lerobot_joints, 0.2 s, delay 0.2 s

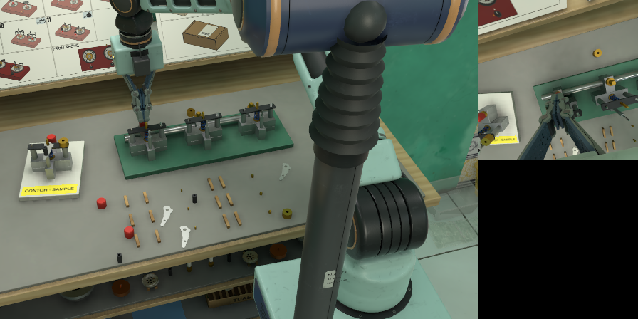R joints -1 59 53 65 -45 75 46, 590 282 92, 0 0 -100, 7 -100 0, 0. Torso joints 299. Camera -565 379 979, 72 -20 -66, -24 -97 2
{"j1.pos": -1.2, "j2.pos": 59.4, "j3.pos": 53.0, "j4.pos": 65.1, "j5.pos": -45.1, "j6.pos": 75.2, "j7.pos": 45.8, "grip.pos": 0, "t1.pos": 298.6}

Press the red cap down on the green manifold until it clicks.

{"j1.pos": -1.3, "j2.pos": 59.3, "j3.pos": 53.0, "j4.pos": 64.8, "j5.pos": -44.9, "j6.pos": 75.6, "j7.pos": 45.7, "grip.pos": 20, "t1.pos": 299.4}
